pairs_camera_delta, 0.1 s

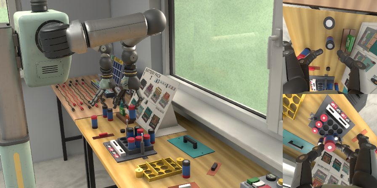R -44 55 1674, 4 96 29, -92 -8 38, 26, tips 0 -23 145, 23 78 145, 0 21 146, -23 80 144. L -183 49 2051, 5 96 28, 92 -16 36, 38, tips 0 29 145, 23 -101 131, 0 -27 147, -23 -102 129. Base. Camera 754, -4 -95 -29

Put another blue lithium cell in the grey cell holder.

R: position x=-1 y=+21 z=+15 rotation rx=+0.4 ry=-0.1 rz=+0.0 grip=-15 thumb thumb_x=+0 thumb_y=+11 thumb_z=-4 index index_x=+0 index_y=+0 index_z=+0 middle middle_x=+0 middle_y=-15 middle_z=-5 ring ring_x=+0 ring_y=+0 ring_z=+0 | L: position x=-2 y=+4 z=+6 rotation rx=+0.6 ry=+0.4 rz=+0.3 grip=+1 thumb thumb_x=+0 thumb_y=-1 thumb_z=+0 index index_x=+0 index_y=-2 index_z=-2 middle middle_x=+0 middle_y=+0 middle_z=+0 ring ring_x=+0 ring_y=+1 ring_z=+0 | base forward=+0 left=+0 turn_left=+0.0
